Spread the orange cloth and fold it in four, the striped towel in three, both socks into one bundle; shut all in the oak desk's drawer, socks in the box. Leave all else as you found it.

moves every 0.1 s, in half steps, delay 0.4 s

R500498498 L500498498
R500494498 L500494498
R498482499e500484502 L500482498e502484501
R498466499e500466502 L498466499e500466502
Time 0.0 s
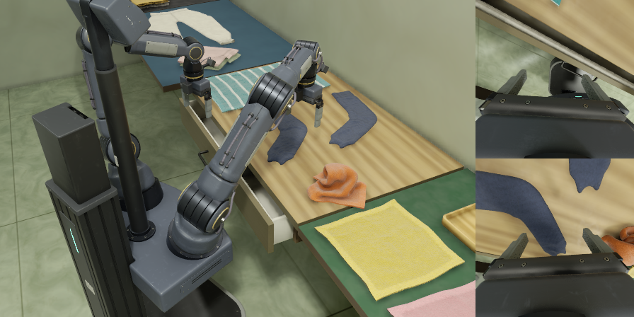C536 R546697576500600500571500429110e516635504 L457706610500600500570500429110e390622578

R500452498e500456502 L498452499e500456500
R500446498e500458502 L500446498e500456498
R500450498e500458502 L500450498e502458500
R498454499e500458502 L500454500e502458501
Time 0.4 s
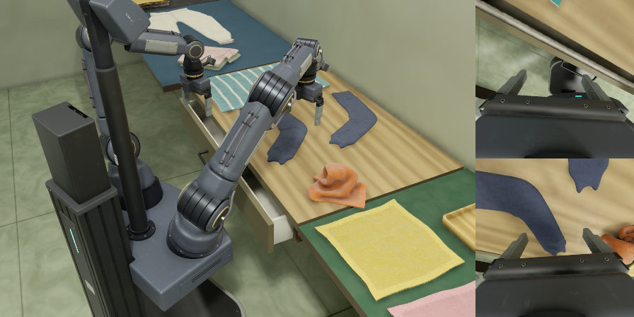C536 R546694576500600500571500429110e516634504 L457703610500600500570500429110e390621578

R498460499e500460502 L498460500e502460501
R500458500e500460502 L500458498e502460501
R500460498e502462501 L500460498e502460501
R500470498e502462501 L500470498e505460503
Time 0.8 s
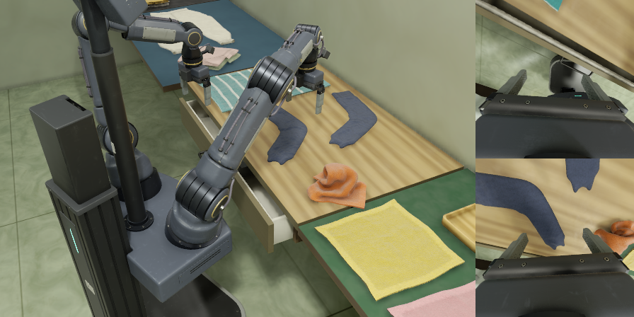C536 R546684576500600500571500429110e516624504 L457692610500600500571500429110e389612577

R500484498e502474501 L500484498e505472503
hold
L498500499
hold
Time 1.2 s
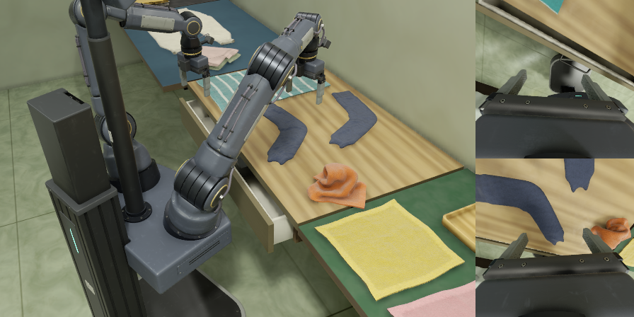C536 R546675576500600500571500429110e516616504 L457684610500600500571500429110e390603577

hold
R492498494504490499460 L507496494501510498460
R487500487508480498460 L516494490501520494460
R478502478512464499460 L529492483501536487460
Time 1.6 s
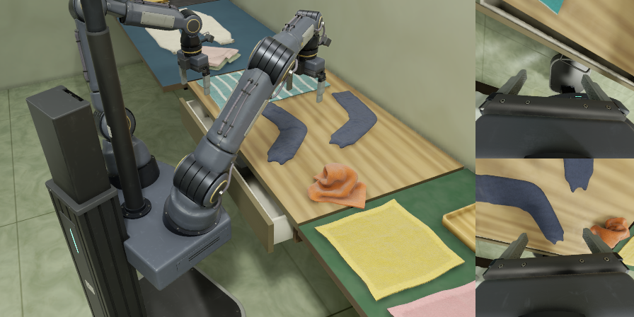C536 R546675576500600500571500429110e516612504 L457683610500600500570500429110e390600578

R471502472516450498500 L540490478502550483460
R466502469518442498460 L547490472504558481460
R464502468520438497460 L551490472504562481473
R463504466520438497473 L551490472503564479500
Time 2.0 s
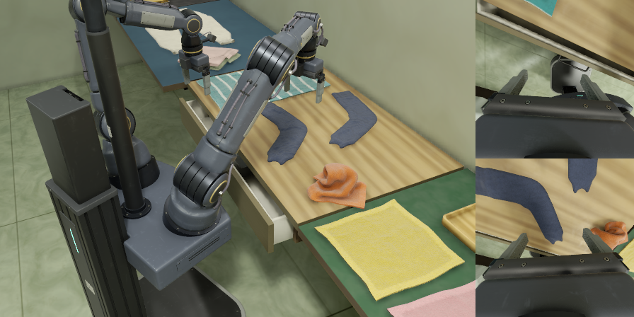C536 R545675574500600504578502437110e515611501 L460683609503600500563498422098e390600578

R463504466520436497500 L551488473501564479500
R463502466520436497500 L549488474502562481500
R465502467520438497500 L551490473504562481500
R465504467520440497500 L551490472503562479500
